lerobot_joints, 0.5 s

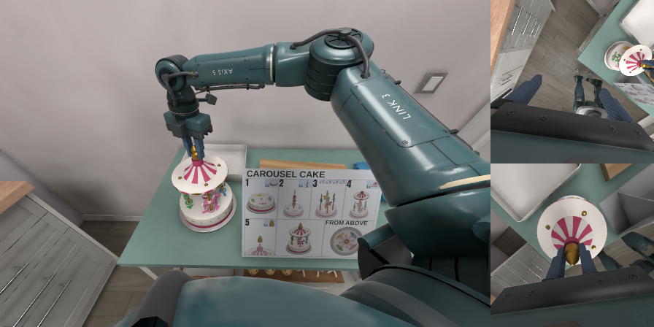R joints 111 13 -108 75 -66 84 -76, 513 -40 266, -1 0 -100, -73 -69 0, 26. L joints -30 147 49 61 132 -112 18, 458 315 538, 0 0 -100, 0 -100 0, 110. Torso joints 460. Base. Head -22 41. Camera 107 -32 556, 70 -28 -66, -37 -93 0
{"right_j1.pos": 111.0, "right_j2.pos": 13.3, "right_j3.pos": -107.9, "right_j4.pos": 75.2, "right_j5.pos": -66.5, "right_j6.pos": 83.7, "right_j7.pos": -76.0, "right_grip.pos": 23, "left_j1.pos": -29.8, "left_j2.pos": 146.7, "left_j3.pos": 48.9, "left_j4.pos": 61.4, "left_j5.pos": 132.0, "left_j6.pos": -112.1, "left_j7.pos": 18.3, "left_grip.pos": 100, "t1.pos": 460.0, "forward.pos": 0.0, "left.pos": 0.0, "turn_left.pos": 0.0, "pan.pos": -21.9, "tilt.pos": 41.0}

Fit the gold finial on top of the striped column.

{"right_j1.pos": 115.5, "right_j2.pos": 11.4, "right_j3.pos": -115.4, "right_j4.pos": 74.9, "right_j5.pos": -59.8, "right_j6.pos": 79.5, "right_j7.pos": -15.0, "right_grip.pos": 18, "left_j1.pos": -29.9, "left_j2.pos": 146.8, "left_j3.pos": 48.9, "left_j4.pos": 61.1, "left_j5.pos": 132.0, "left_j6.pos": -112.2, "left_j7.pos": 18.2, "left_grip.pos": 100, "t1.pos": 459.6, "forward.pos": 0.1, "left.pos": 0.0, "turn_left.pos": 0.0, "pan.pos": -21.9, "tilt.pos": 41.0}
